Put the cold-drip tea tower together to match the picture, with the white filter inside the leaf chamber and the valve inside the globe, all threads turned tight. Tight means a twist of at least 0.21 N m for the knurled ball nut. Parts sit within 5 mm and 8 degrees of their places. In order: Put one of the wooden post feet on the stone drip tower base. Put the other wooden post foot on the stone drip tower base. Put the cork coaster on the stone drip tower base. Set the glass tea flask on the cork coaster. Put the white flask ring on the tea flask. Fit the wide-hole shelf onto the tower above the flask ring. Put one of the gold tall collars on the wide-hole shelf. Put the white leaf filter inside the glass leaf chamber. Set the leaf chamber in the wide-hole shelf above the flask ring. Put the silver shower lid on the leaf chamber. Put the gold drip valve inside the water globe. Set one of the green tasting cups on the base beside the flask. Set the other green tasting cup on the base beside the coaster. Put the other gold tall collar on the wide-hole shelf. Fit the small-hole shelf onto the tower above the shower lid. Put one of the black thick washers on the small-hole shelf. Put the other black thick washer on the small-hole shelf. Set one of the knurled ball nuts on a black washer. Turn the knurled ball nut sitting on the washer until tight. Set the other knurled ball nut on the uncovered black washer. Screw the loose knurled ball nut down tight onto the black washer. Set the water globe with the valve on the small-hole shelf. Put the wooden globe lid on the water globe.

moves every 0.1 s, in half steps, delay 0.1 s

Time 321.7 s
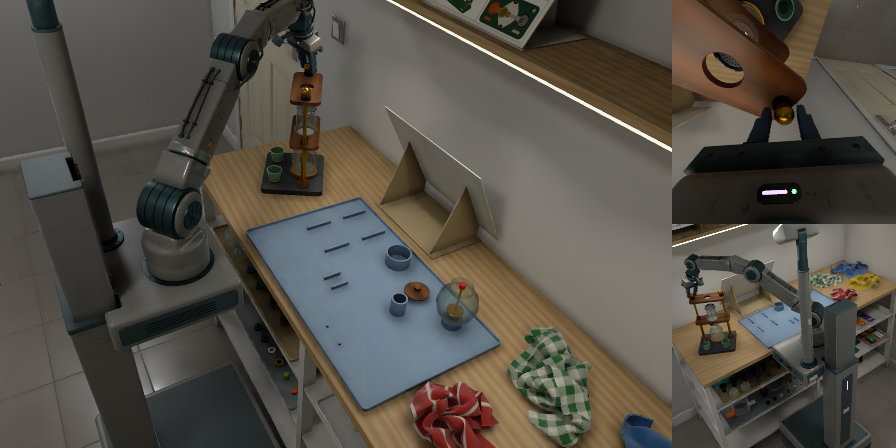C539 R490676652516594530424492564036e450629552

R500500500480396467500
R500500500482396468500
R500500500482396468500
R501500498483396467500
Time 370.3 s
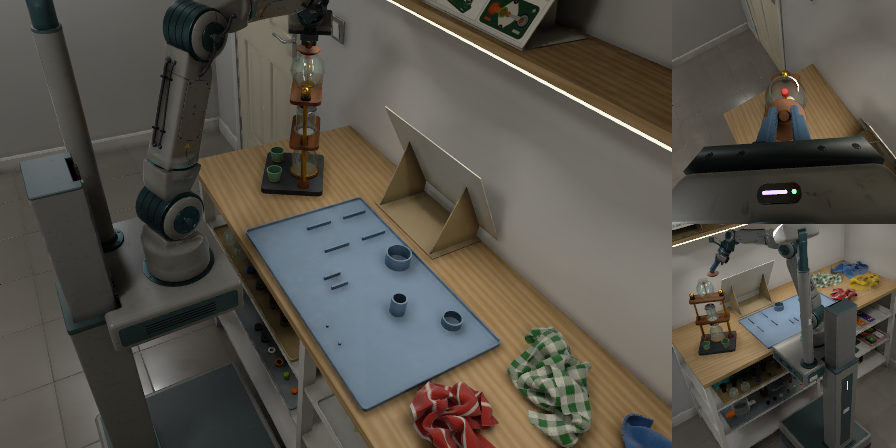C539 R490641617496574567600500505019e440598506

R497510563
R498512559
R498516539
R501520518
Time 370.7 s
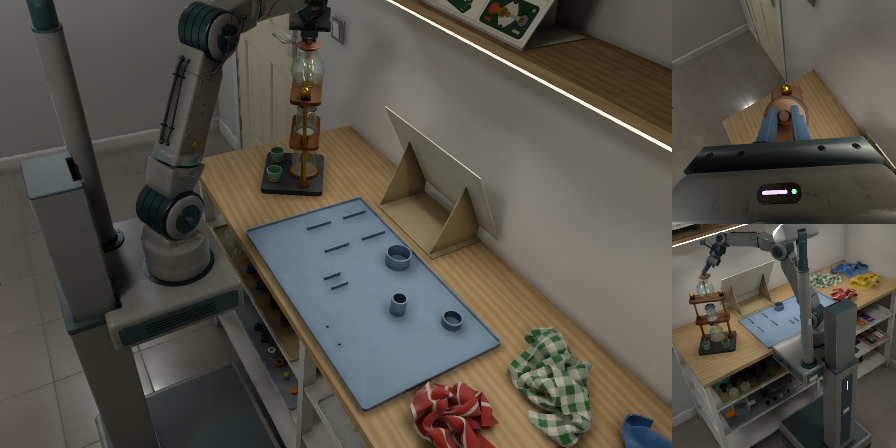C539 R490643629496574567600500505019e445602515

R499520504
R500518500
R500512500
hold
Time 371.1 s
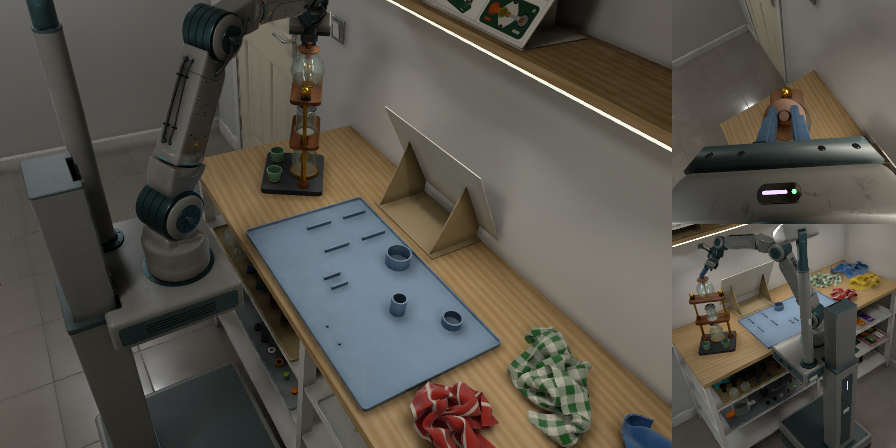C539 R489647632496574567600500505019e446603517

hold
R500502500499500502515
hold
hold
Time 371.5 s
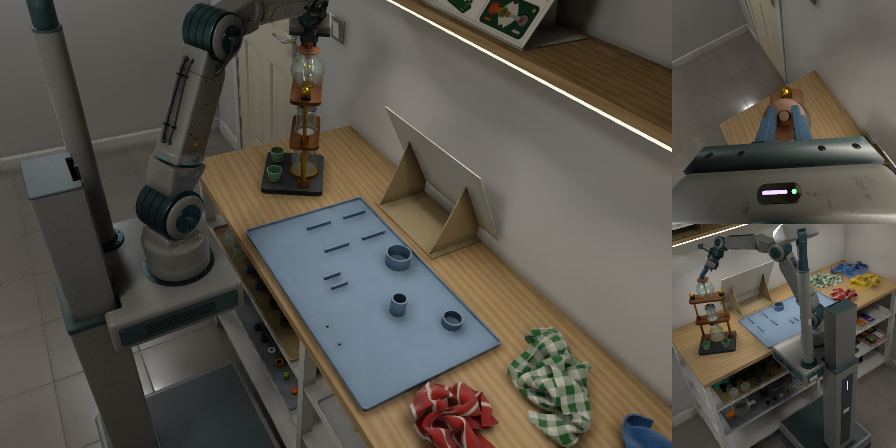C539 R489648632496574567600500505034e446603517

hold
R500492493
R502480481
R502464461
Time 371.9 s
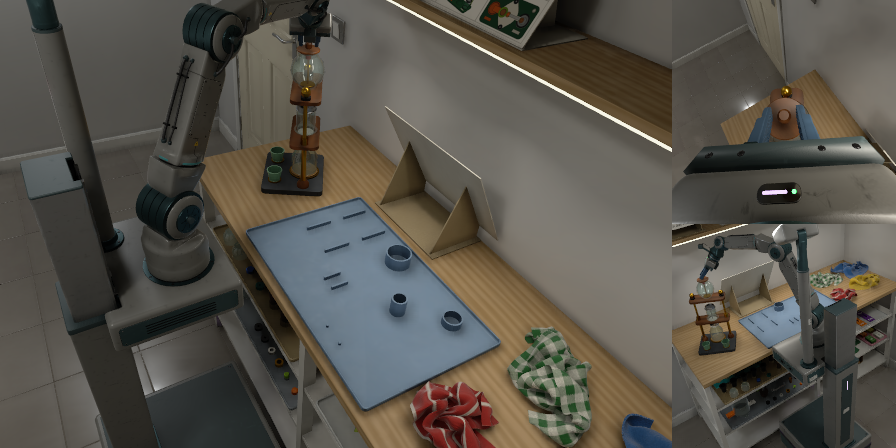C539 R490647631496574567600501505034e446603517

R502448438
R505462415496500499500
R508498398491500498500
R513534389487500500500
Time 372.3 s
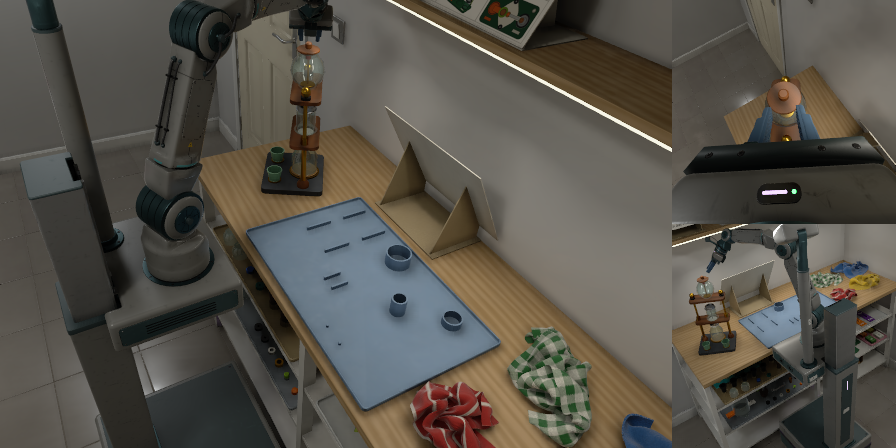C539 R490639617496575566600500505034e442599509

R515554383486500499500
R514560380484500501500
R513562379484500501500
R513562379484500501500
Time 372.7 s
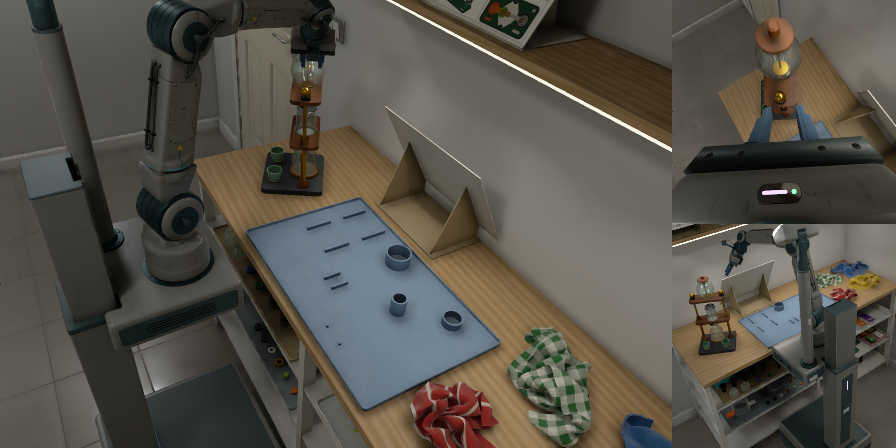C539 R493650593497581558600500505034e435595497

R513564379483500499500
R514562380483500499500
R514562380484500498500
R514562380486500499500
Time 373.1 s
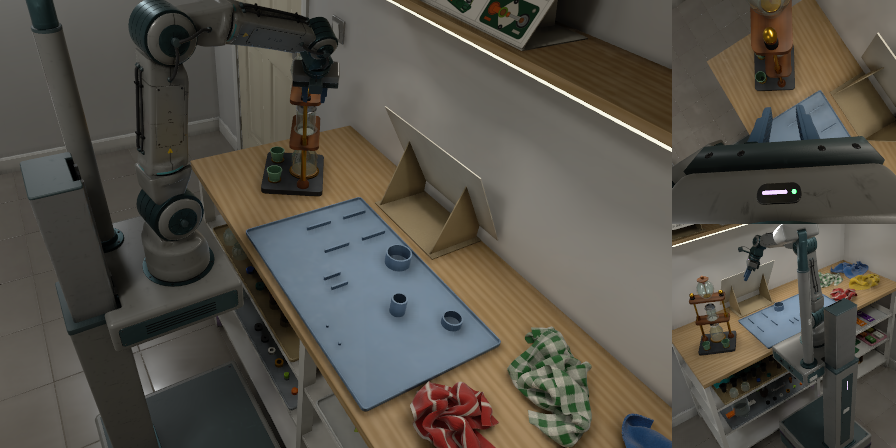C539 R497663568497587549600500505034e429594489

R513562379484500501500
R513560381484500501500
R513558389484500501500
R510548405486500499500
